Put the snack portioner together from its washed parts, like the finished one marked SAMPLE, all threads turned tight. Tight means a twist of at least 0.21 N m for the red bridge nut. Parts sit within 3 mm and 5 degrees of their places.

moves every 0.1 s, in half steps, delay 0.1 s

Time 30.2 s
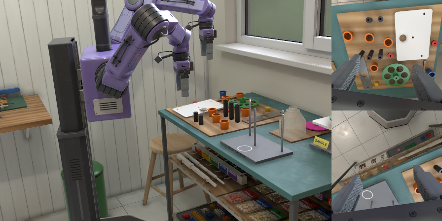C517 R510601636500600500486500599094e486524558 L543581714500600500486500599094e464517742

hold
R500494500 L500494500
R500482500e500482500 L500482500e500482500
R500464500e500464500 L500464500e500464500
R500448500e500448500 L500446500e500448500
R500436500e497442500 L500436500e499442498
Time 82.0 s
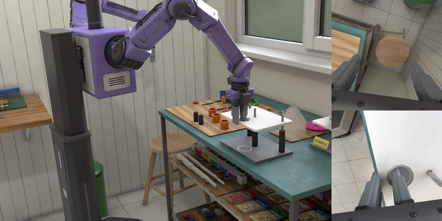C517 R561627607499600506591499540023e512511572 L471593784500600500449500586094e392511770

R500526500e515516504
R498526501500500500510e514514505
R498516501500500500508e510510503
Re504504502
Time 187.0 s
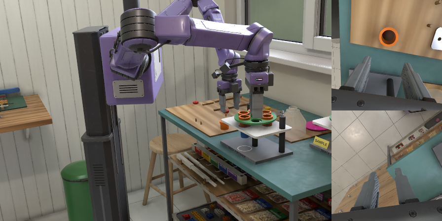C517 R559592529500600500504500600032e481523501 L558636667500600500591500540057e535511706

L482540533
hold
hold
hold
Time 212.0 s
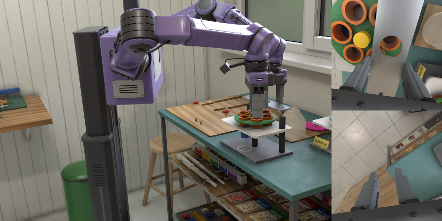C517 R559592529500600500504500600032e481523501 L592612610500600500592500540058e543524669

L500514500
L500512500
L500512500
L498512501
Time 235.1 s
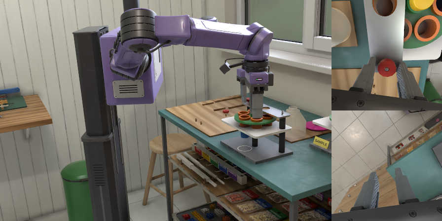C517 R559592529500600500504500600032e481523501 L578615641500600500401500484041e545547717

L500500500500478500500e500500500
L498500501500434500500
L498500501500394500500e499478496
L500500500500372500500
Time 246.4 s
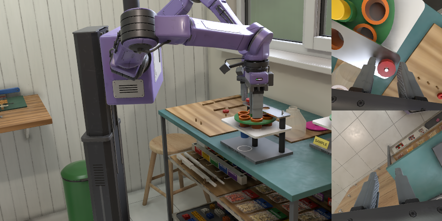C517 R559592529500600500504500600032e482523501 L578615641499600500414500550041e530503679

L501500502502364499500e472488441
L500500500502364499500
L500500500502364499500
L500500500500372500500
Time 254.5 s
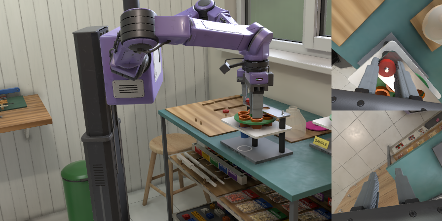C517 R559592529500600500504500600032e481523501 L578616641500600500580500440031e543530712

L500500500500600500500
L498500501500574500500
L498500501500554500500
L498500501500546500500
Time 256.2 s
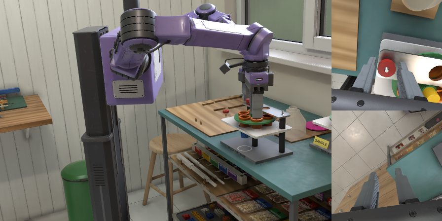C517 R559592529500600500504500600032e481523501 L578615641500600500539500408041e544534713

L492454547500496500500
L487472584500490500500
L482502612500486500500e449506594
L482526622500486500500e446524599
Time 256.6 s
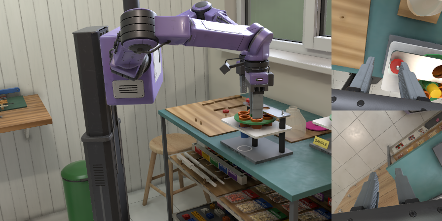C517 R559592529500600500504500600032e481523501 L576609652500600500543500410046e538531724

L482546622500486500500e444536593
L482556619501486502500e440540588
L481562617501486502500
L480562616501486502500
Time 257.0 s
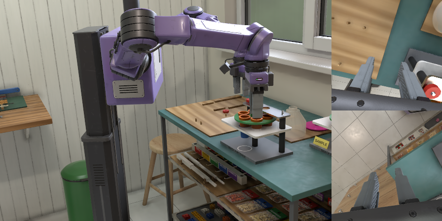C517 R559592529500600500504500600032e481523501 L573619675500600500552500414046e528538739

L480562616500486500500
L481562617500486500500
L481562617502486499500
L483562616503486500500
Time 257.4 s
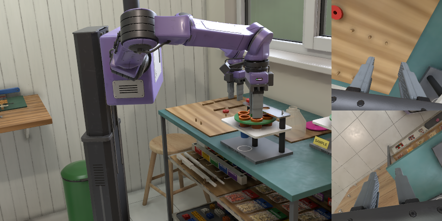C517 R559592529500600500504500600032e481523501 L570628693500600499558499418046e515545750

L483562616502486499500
L483562616500486500500
L482562615500486500500
L482558612501488502500
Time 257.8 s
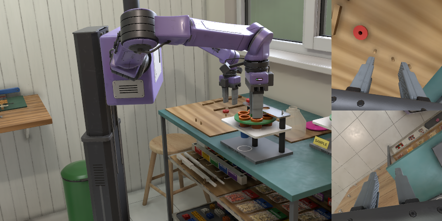C517 R559592529500600500504500600032e481523501 L567639712500600499564499423046e503552756

L485550595503490500500
L488538573502492499500
L493522542
L497510520
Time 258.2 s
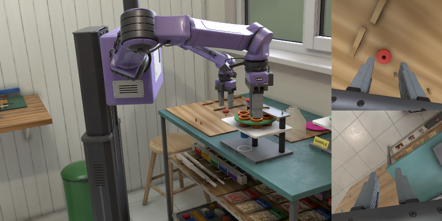C517 R559592529500600500504500600032e481523501 L565646726500600500568500427046e496556759

hold
hold
hold
L500512500
L502526499
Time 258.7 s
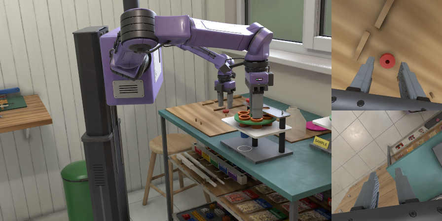C517 R559592529500600500504500600032e481523501 L565647726500600500568500427046e496556759

L503536500
L503536500
L501524502
L500512500500500500500
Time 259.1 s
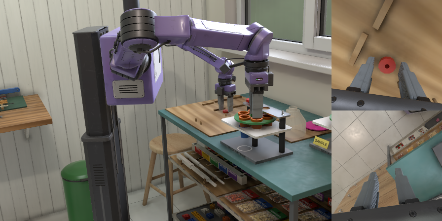C517 R560592529500600500504500600032e481523501 L565653726500600500568500427046e500555758

hold
L500500500500500500460
L500500500500500500460
L500500500500500500471
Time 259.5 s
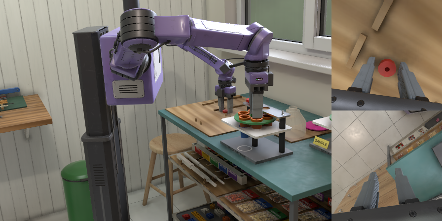C517 R559592529500600500504500600032e481523501 L565653727500600500568500427029e500555757

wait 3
L501476492
L504452482500498500500
L512434452500494500500
L519430420500490500500e533482491
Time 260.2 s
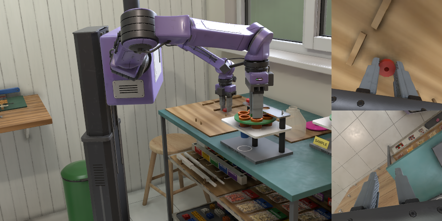C517 R559592529500600500504500600032e481523501 L566649725500600500569500427029e499555758

L524432394501488502500e559474479
L526438382501488502500
L528440378500486500500
L528440378498486501500
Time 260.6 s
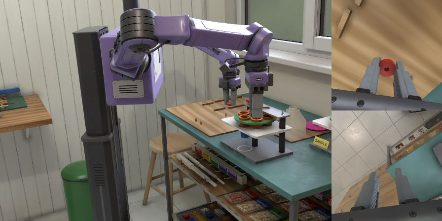C517 R559592529500600500504500600032e481523501 L571636705500600501574501433029e510549754

L528440378497486500500
L528440378498488501500e581456439
L528440378500488500500
L528440378500486500500
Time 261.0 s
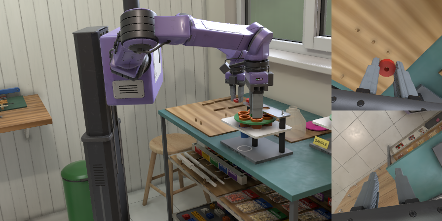C517 R559592529500600500504500600032e481523501 L576626685500600500579501439029e524541744

L528440378499486498500
L528440378499486498500e562458415
L528440378499486498500e556462410
L527442377498486501500e552466405
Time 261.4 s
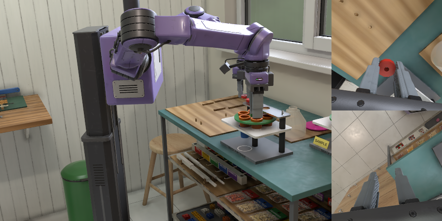C517 R559592529500600500504500600032e482523501 L580617667500600501583500445029e535534729

L529448376498486501500e547466397
L529456373500486500500e543474392
L529468370499486498500e540484385
L530476367499486498500e535494381
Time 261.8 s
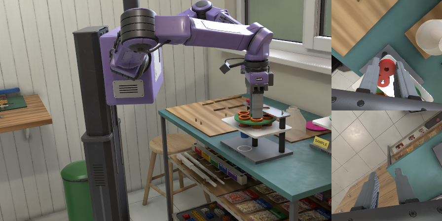C517 R559592529500600500504500600032e482523501 L585609646500600501588501452029e543529711

L531482366499486498500e529504376
L531484366499486498500e522512370
L531488366499484498500e513518367
L533490368499484498500e505528363
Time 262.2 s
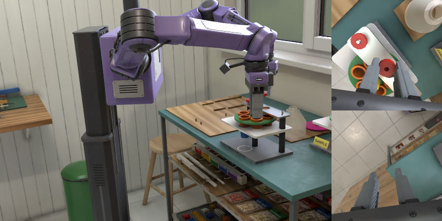C517 R559592529500600500504500600032e481523501 L591605620499600501592501461029e548530689

L533500368499484498500e495544360
L532512373499486498500
L525522395499488498500
L520524422
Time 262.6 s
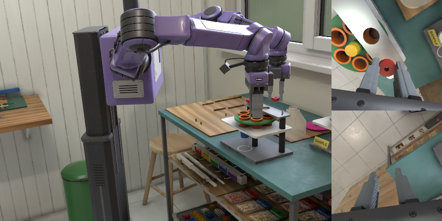C517 R559592529500600500504500600032e481523501 L596606601499600501595501468029e546539664

L512516455
L508508480499498498500
hold
L504502502
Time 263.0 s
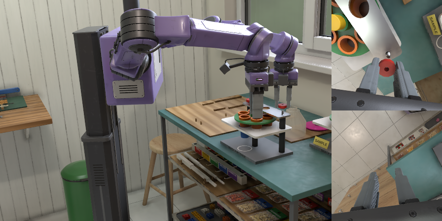C517 R559592529500600500504500600032e481523501 L597608593500600500596500471029e543544656

hold
hold
hold
L503506510
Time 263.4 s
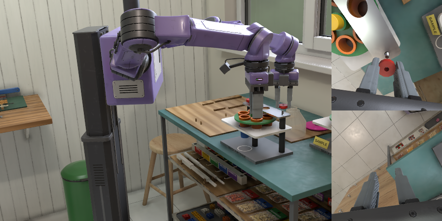C517 R559592529500600500504500600032e481523501 L598608593500600500596500471029e544544656

L503512518
L504516519
L503516515
L503518508
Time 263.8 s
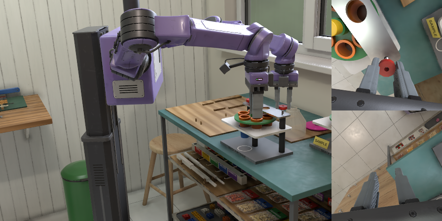C517 R559592529500600500504500600032e481523501 L598611595500600500596500471029e545544659

L500518503
hold
hold
hold
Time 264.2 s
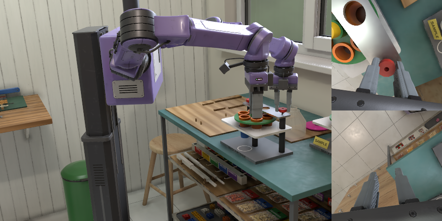C517 R559592529500600500504500600032e481523501 L598613596500600500596500471029e545545659

hold
hold
hold
L500506500
L502512499
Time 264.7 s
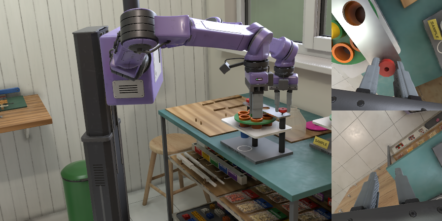C517 R559592529500600500504500600032e481523501 L598613596500600500596500471029e545545659

L500512500
hold
hold
hold
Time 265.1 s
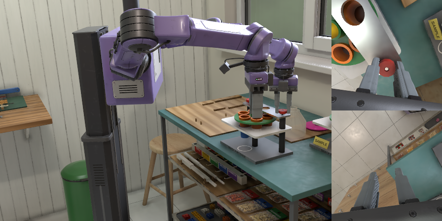C517 R559592529500600500504500600032e481523501 L598614596500600500596500471029e545545659

L503504500500544500500
L503504500500588500500
L501504502500620500500
L501504502500630500500e505518514
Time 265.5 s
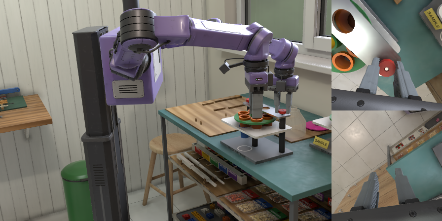C517 R559592529500600500504500600032e481523501 L598614596500600500578500437029e545546659

L501504502500634500500
L501504502500636500500
L501504502500636500500
L501504502500636500500
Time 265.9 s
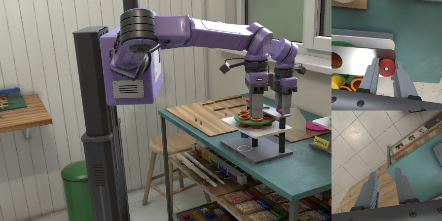C517 R559592529500600500504500600032e481523501 L598614595500600500511500401029e546549660

L501504502500636500500e503518508
L501504502500636500500
L500504503500636500500
L500504503500628500512
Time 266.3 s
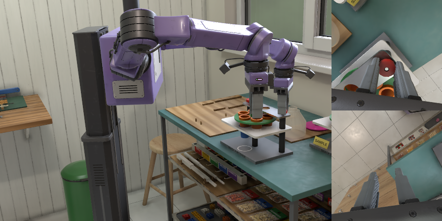C517 R559592529500600500504500600032e481523501 L598614595500600500438500422029e546551661

L500504503500592500500
L500502500500542500500
L500500500500472500500e500504497
L499500498500416500500
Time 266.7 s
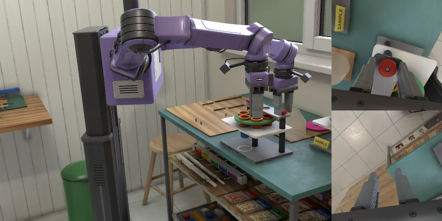C517 R559592529500600500504500600032e481523501 L598615596500600500416500446041e546552661

L499500498500380500500
L500500500500364500500
L501498502500360500500e498486494
L500500500500358500500
